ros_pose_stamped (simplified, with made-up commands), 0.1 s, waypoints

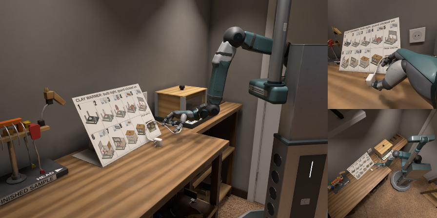R 33 634 72, -50 67 -55, 68 69 24, 36, tips 15 12 124, 15 82 125, 6 43 74. Base. Camera -1062 800 471, 96 -12 -27, -12 -99 0
pose: {position: {x: 0.0329, y: 0.6339, z: 0.0721}, orientation: {x: -0.281, y: -0.834, z: -0.273, w: 0.389}}
gripper: {position: 0.0358}
thumb: {thumb_x: 0.0150, thumb_y: 0.0117, thumb_z: 0.1241}
index: {index_x: 0.0153, index_y: 0.0818, index_z: 0.1253}
middle: {middle_x: 0.0064, middle_y: 0.0432, middle_z: 0.0739}
base: {forward: 0.0000, left: 0.0000, turn_left: 0.000}

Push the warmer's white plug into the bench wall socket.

pose: {position: {x: 0.0248, y: 0.6362, z: 0.0572}, orientation: {x: -0.278, y: -0.829, z: -0.272, w: 0.402}}
gripper: {position: 0.0359}
thumb: {thumb_x: 0.0148, thumb_y: 0.0112, thumb_z: 0.1249}
index: {index_x: 0.0155, index_y: 0.0815, index_z: 0.1254}
middle: {middle_x: 0.0064, middle_y: 0.0432, middle_z: 0.0740}
base: {forward: 0.0002, left: 0.0000, turn_left: 0.000}
